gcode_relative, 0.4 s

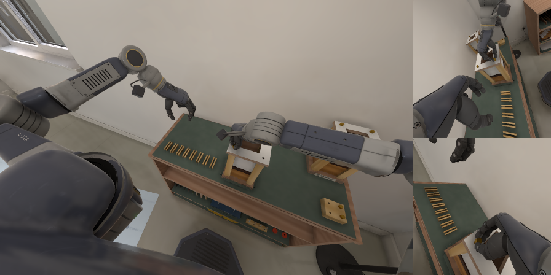R 461 68 305, 0 0 -100, 86 51 0, 6, tips 16 34 124, 25 56 126, 6 55 125, -10 43 56, -22 42 51. L 445 301 383, 0 0 -100, -48 88 0, 50, tips 15 -14 125, 24 -79 126, 6 -79 125, -10 -40 66, -21 -39 59. Base. Camera 104 34 751, 59 27 -76, 41 -91 0

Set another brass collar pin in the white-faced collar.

T1 G91 G1 X0.4 Y-0.3 Z-9.9 A0.0 B0.0 C0.0 S0.0
T2 G91 G1 X-0.3 Y0.0 Z0.2 A0.0 B0.0 C0.0 S50.5
